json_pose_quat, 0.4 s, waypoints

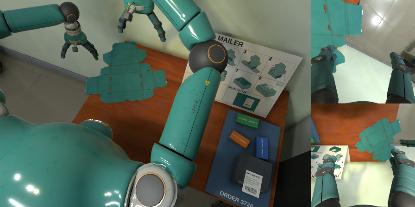R 506 -18 1141, 0 0 -100, 0 100 0, 126, tips 0 -75 146, 12 74 147, -12 74 147. L 507 313 894, -8 14 -99, -44 88 16, 126, tips 0 75 145, 12 -74 147, -12 -74 147. Base. Camera 22 -250 1644, 43 17 -89, 34 -94 -1
{"right": {"position": [0.506, -0.018, 1.141], "rotation": [0.000, 0.000, -1.000, 0.000], "gripper": 0.126, "thumb": [0.000, -0.075, 0.146], "index": [0.012, 0.074, 0.147], "middle": [-0.012, 0.074, 0.147]}, "left": {"position": [0.507, 0.313, 0.894], "rotation": [0.023, 0.231, -0.970, -0.076], "gripper": 0.126, "thumb": [0.000, 0.075, 0.145], "index": [0.012, -0.074, 0.147], "middle": [-0.012, -0.074, 0.147]}, "base": [0.000, 0.000, 0.000]}

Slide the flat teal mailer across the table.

{"right": {"position": [0.516, -0.018, 1.123], "rotation": [0.000, -0.001, -1.000, 0.000], "gripper": 0.112, "thumb": [0.000, -0.064, 0.146], "index": [0.012, 0.063, 0.147], "middle": [-0.012, 0.063, 0.147]}, "left": {"position": [0.507, 0.313, 0.890], "rotation": [0.023, 0.230, -0.970, -0.076], "gripper": 0.113, "thumb": [0.000, 0.064, 0.145], "index": [0.012, -0.063, 0.147], "middle": [-0.012, -0.063, 0.147]}}
